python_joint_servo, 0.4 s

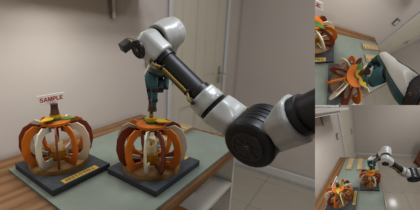R joints 42 21 86 -7 -99 35, 559 -442 240, 0 0 -100, 67 -74 0, 8, tips 15 30 124, 15 63 126, 7 45 64, -10 42 57, -22 42 52. Torso joints 449. Base. Camera 185 182 422, 48 -84 -25, -87 -50 1
arm.servo_j([0.728, 0.361, 1.505, -0.115, -1.731, 0.612])
arm.gripper.move(0.008)
arm.move_thumb(0.015, 0.030, 0.124)
arm.move_index(0.015, 0.063, 0.126)
arm.move_middle(0.007, 0.045, 0.064)
arm.move_ring(-0.010, 0.042, 0.057)
arm.move_little(-0.022, 0.042, 0.052)
torso.move(0.449)
base.move(0.000, 0.000, 0.000)

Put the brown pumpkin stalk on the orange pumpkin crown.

arm.servo_j([0.725, 0.355, 1.492, -0.120, -1.715, 0.615])
arm.gripper.move(0.000)
arm.move_thumb(0.015, 0.038, 0.123)
arm.move_index(0.016, 0.055, 0.124)
arm.move_middle(0.007, 0.045, 0.065)
arm.move_ring(-0.010, 0.042, 0.058)
arm.move_little(-0.021, 0.041, 0.052)
